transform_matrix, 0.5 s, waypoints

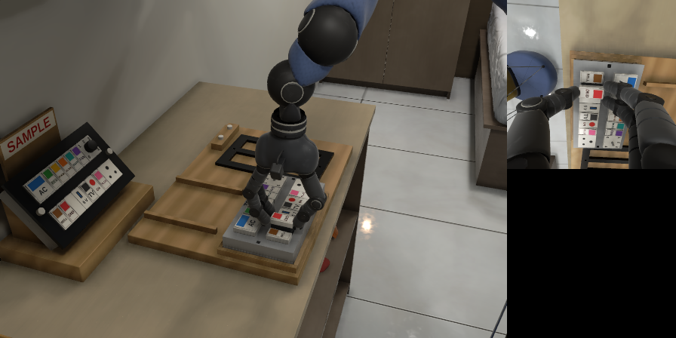R 679 105 102, 3 0 -100, 99 -16 3, 39, tips 0 -31 176, 15 30 178, -15 30 178. Base. Camera 587 876 697, 16 -83 -54, -98 -18 -1
matrix: 0.162 0.986 0.027 0.679 0.987 -0.162 0.005 0.105 0.009 0.026 -1.000 0.102; gripper: 0.039; thumb: 0.000 -0.031 0.176; index: 0.015 0.030 0.178; middle: -0.015 0.030 0.178
base: 0.000 0.000 0.000

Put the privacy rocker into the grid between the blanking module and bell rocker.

matrix: 0.162 0.986 0.028 0.679 0.987 -0.162 0.006 0.105 0.010 0.027 -1.000 0.087; gripper: 0.024; thumb: 0.000 -0.019 0.173; index: 0.015 0.020 0.175; middle: -0.015 0.021 0.176
base: 0.000 0.000 0.001
